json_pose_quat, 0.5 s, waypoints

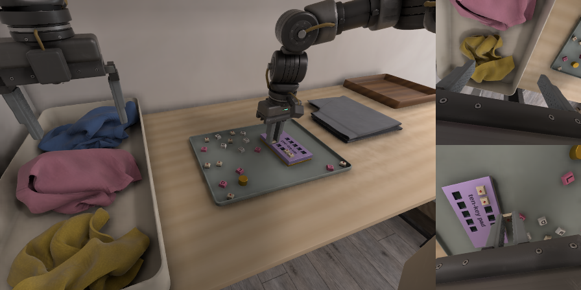R 438 -464 68, 0 1 -100, 36 93 1, 14. L 549 -36 252, 0 0 -100, -36 -93 0, 110. Camera 192 21 423, 56 -58 -59, -71 -70 1
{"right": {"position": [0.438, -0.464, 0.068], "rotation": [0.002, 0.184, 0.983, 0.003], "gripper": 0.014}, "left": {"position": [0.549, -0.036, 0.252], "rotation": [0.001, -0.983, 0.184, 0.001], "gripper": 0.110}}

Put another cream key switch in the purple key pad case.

{"right": {"position": [0.417, -0.495, 0.056], "rotation": [-0.001, 0.197, 0.980, 0.002], "gripper": 0.000}, "left": {"position": [0.550, -0.035, 0.252]}}
